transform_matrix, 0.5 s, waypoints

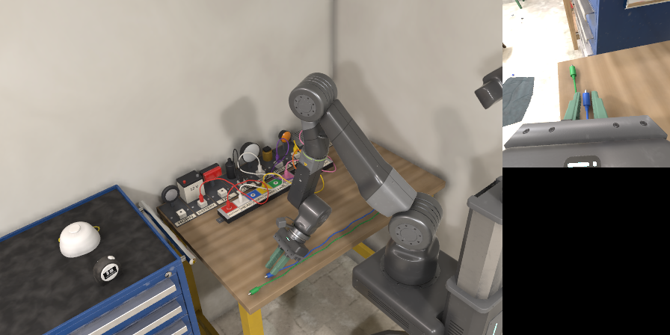R 342 290 32, 10 72 -68, 99 -14 0, 20. Base. Camera -547 873 1205, 68 -42 -59, -58 -81 -9
matrix: 0.095 0.990 0.105 0.342 0.675 -0.141 0.724 0.290 0.731 0.002 -0.682 0.032; gripper: 0.020
base: 0.000 0.000 0.000

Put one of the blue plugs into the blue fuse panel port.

matrix: 0.094 0.990 0.105 0.341 0.675 -0.141 0.724 0.290 0.732 0.003 -0.682 0.016
